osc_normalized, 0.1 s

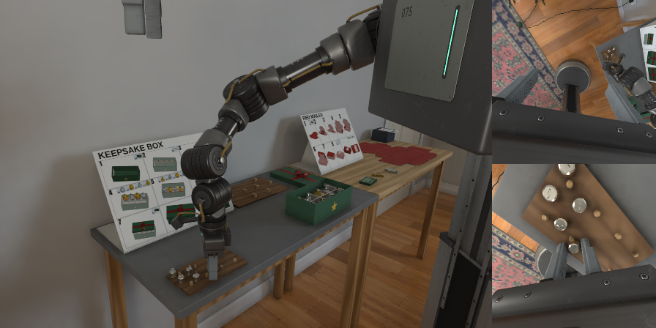R 492 -149 22, 0 0 -100, 10 -100 0, 24. L 570 118 574, 1 0 -100, 0 -100 0, 110. Base. Camera 484 586 546, -9 -95 -31, -100 9 3

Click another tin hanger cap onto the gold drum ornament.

[0.003, -0.002, 0.000, 0.000, 0.000, 0.000, 1.00, 0.000, 0.000, 0.000, 0.000, 0.000, 0.000, -1.00, 0.000, 0.000, 0.000]
